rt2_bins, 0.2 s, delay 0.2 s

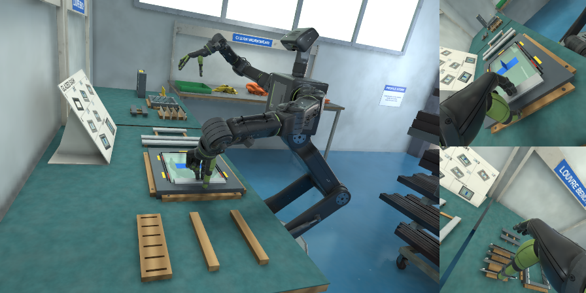R 495 -306 294, 17 0 -99, 99 0 17, 96, tips 15 -12 123, 21 106 124, 4 106 125, -13 107 122, -28 104 102. L 489 501 56, 0 -4 -100, -14 99 -4, 38, tips 15 -19 125, 23 -72 126, 6 -73 125, -10 -40 66, -21 -39 60. Base. Camera 622 1275 454, -20 -92 -34, -98 16 14

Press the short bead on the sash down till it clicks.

0 127 128 128 128 128 128 0 128 128 128 128 128 128 128 128 128 128 128 128 128 128 128 132 104 141 128 128 128 145 128 128 128 127 132 127 128 130 127 128 128 128 128 128 128 128 128 128
